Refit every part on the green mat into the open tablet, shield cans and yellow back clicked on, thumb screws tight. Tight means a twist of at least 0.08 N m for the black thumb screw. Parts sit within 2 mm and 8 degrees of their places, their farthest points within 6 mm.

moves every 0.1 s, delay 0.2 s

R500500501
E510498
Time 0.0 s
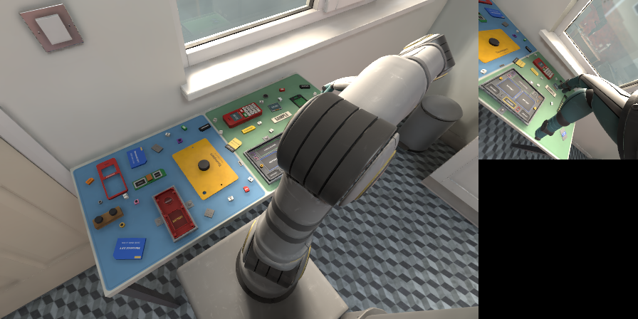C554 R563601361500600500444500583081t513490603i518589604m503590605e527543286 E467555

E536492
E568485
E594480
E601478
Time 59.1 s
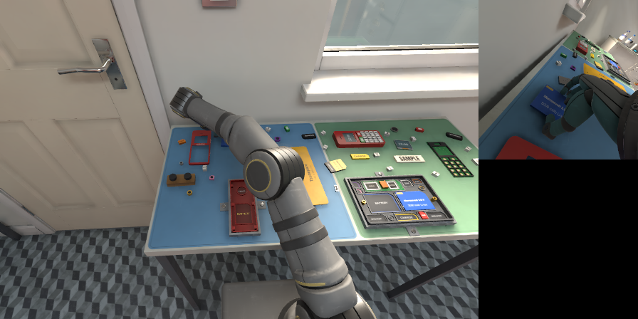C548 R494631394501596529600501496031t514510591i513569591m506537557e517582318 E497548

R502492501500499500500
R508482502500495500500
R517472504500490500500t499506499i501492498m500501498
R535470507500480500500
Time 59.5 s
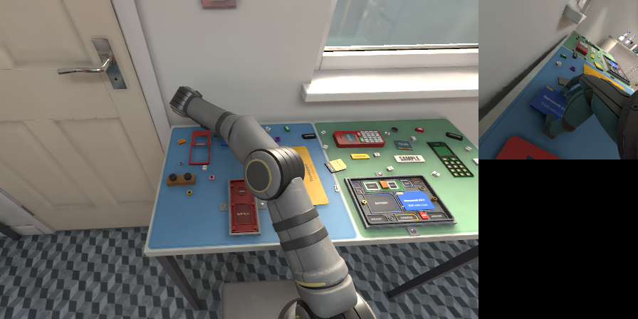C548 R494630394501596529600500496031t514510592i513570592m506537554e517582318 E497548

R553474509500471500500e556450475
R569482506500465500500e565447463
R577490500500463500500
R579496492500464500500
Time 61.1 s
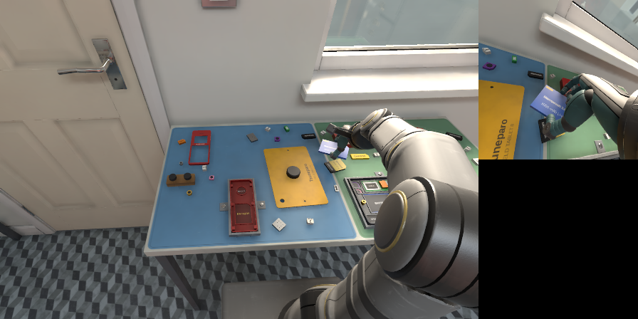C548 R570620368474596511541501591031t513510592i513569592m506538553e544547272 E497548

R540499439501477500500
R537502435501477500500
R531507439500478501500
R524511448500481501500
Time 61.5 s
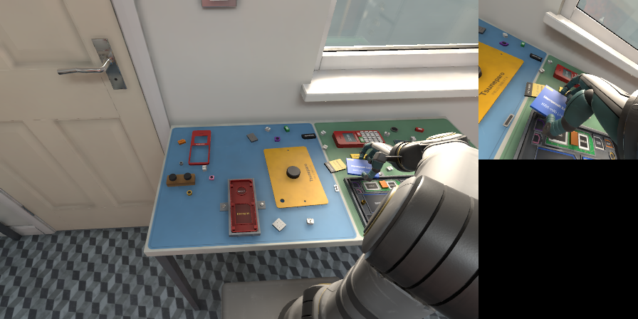C548 R584620349472596505518500598031t513510592i513569592m506538553e541547271 E497548

R517514462499486500500
R510515477499491500500
R504513489
hold
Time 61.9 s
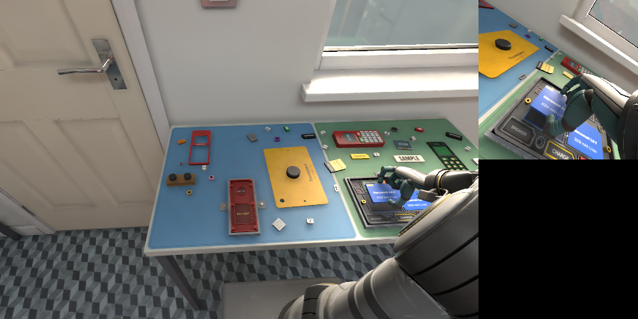C548 R592623332471596500498499600031t513510592i513569592m506538553e548547268 E497548

hold
hold
hold
hold
hold
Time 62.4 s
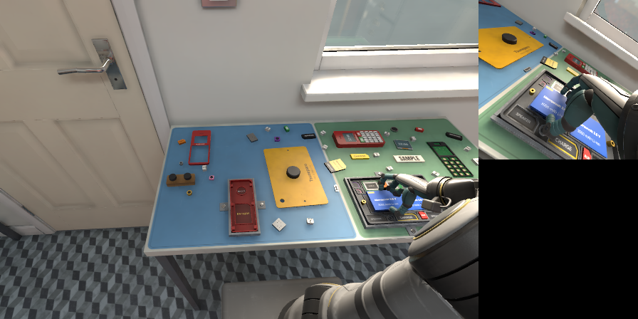C548 R592626331471596499495500600031t513510592i513569592m506538553e551548267 E497548

R500500501
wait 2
R500502501
R500504500
R500505500
R500505500
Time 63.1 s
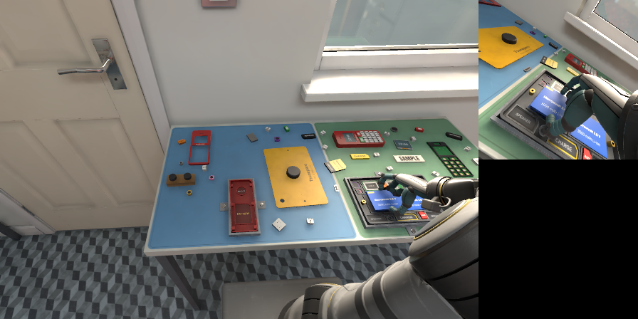C548 R592626331471596499495500600031t513510592i513569592m506538553e551548267 E497548

R500505501
R500504501
R500503501
R500502502
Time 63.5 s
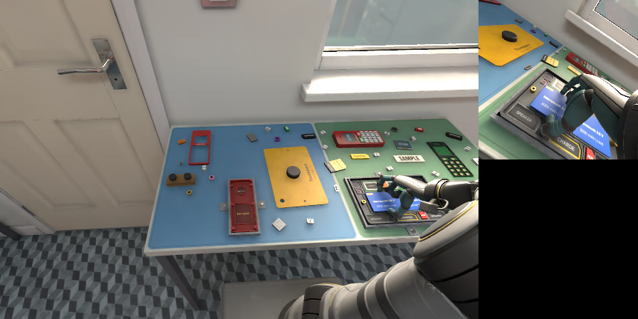C548 R592628331471596499495500600031t513510592i513569592m506538553e552548267 E497548

hold
R500501503
R499501502
R498501501
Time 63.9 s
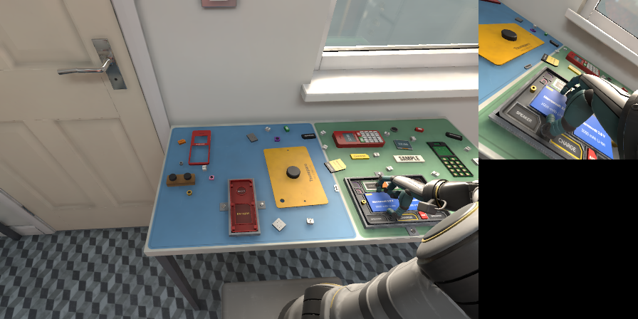C548 R592629331471596499495500600031t513510592i513569592m506538553e553548267 E497548

hold
R498501500
R498500500
R499500499
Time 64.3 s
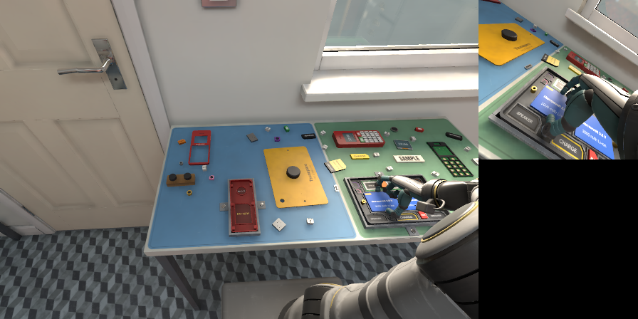C548 R592629331471596499495500600031t513510592i513569591m506538553e553548267 E497548

R500500500
hold
R501500501
hold
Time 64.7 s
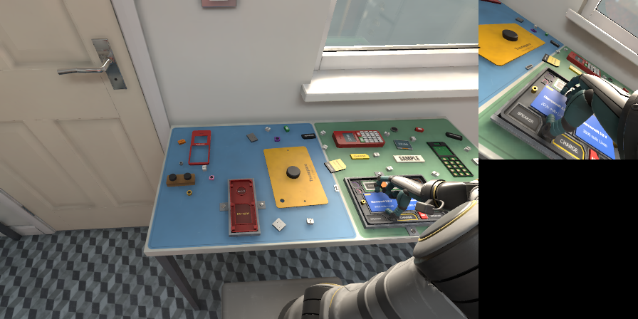C548 R591629331471596499495500600031t513510592i513569591m506538553e552548267 E497548

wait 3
Rt500503499i500496499
R500499501t500501500i500499500
R500498501t501499501i500501501
R500496501t500498502i500502502
R500494500t500497503i500503504
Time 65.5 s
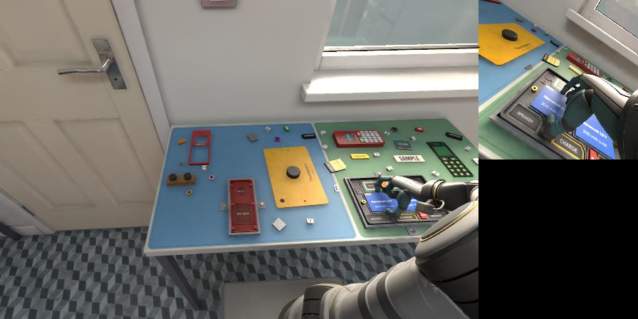C548 R591629331471596499495500600031t513510592i513570591m506538553e552548267 E497548

R501490499t499497502i500503503m500499504
R504483495500500498500m500498506
R509475490500500495500m500499506
R519471477500500490500m500500505
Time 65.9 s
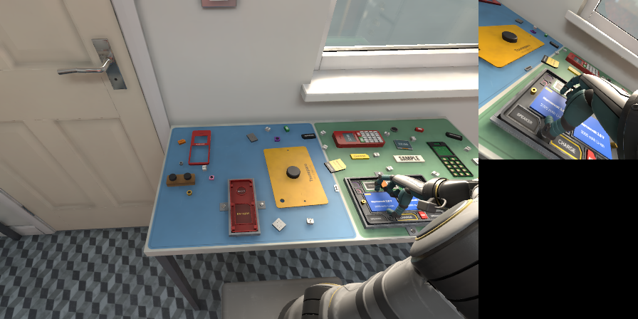C548 R591627331471596499495500600036t513507594i513573595m506538554e551548267 E497548

R529471465500500485500t500499500m500500504
R538478453501499481500
R543485446501499480500
R544492440500499485500
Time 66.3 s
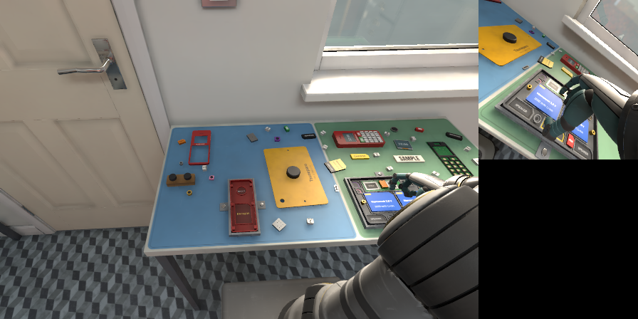C548 R597619324480598499495500600036t512506595i513573596m506536561e543547269 E497548

R544497436500499491500
R543504434499498497500
R541510434499497499500
R537519435499496500500e542509467
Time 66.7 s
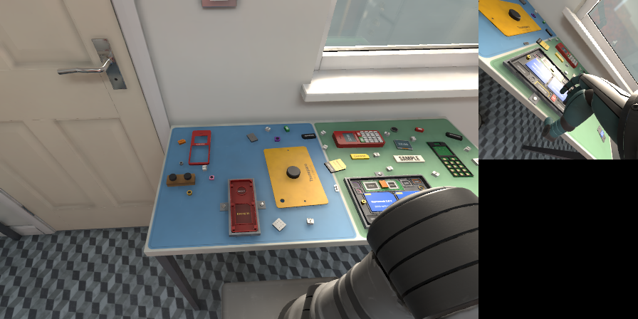C548 R612615305499600500494500600037t512505595i513573596m506536562e543547268 E497548

R533528437499495500500
R526541442500495500500
R518552450500494500500
R507563462500493500500
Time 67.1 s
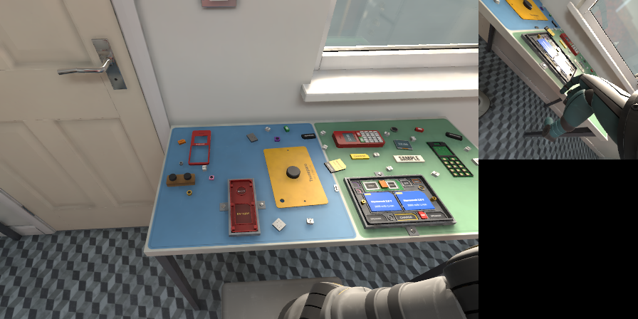C548 R624619286499600500491500600037t512505595i513573596m506536562e557549258 E497548

R498570473499493499500
R489574484499492499500
R484575493499492499500
R480575498499492500500e525525480
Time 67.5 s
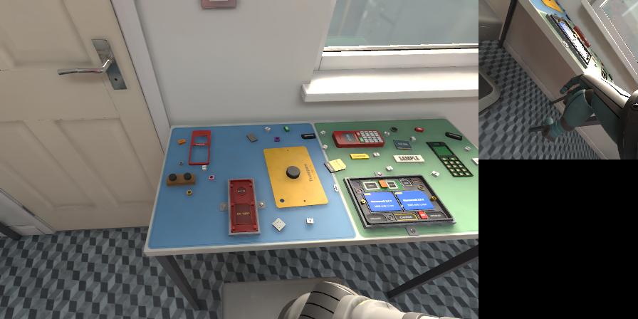C548 R629640268499600501482499598037t512505595i513573596m506536562e568556247 E497548

R479575501499492500500
R479575502500492500500
R479575503500492500500
R479575503500492500500
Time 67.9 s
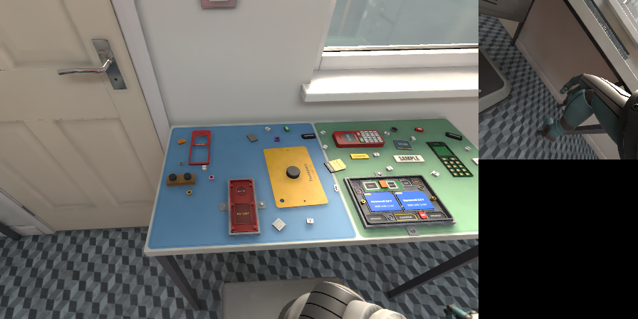C548 R623665266499600500473500596037t512505595i513573596m506536562e577564241 E497548

R479575502499492499500
R479575502499492499500
R479575503499492499500
R478575502500492500500
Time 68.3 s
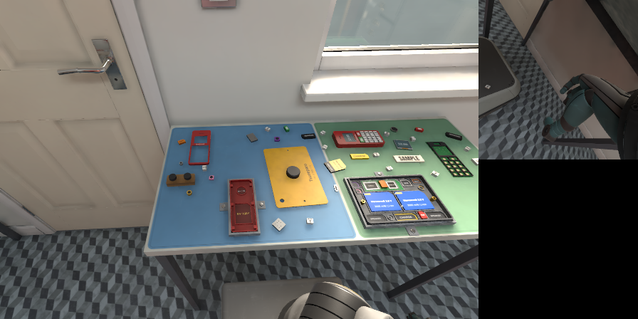C548 R616691267499600500464499593037t512505595i513573596m506536562e587579235 E497548

R475574502500493500500
R470572501500493500500
R463569500499493499500
R456564499499494499500
